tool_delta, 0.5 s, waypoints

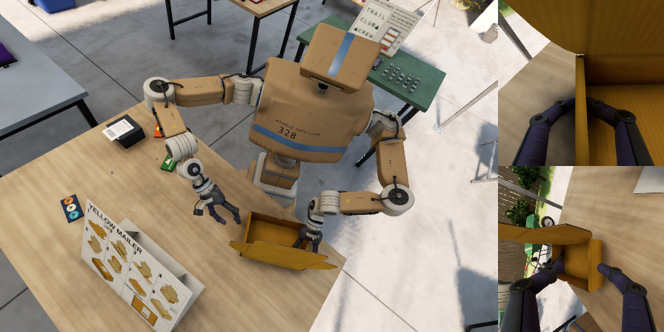R 46 762 250, 59 68 -44, -69 71 18, 51, tips 0 -34 146, 0 33 147. L 353 931 161, -15 71 -69, -98 -2 19, 4, tips 0 10 144, 0 -11 144. Base. Camera 952, 12 84 53, 99 -15 0

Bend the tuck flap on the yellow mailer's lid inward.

R542462474520462550501t500500501i500500500 L496499505501503500496t500492496i500514494 B500500500
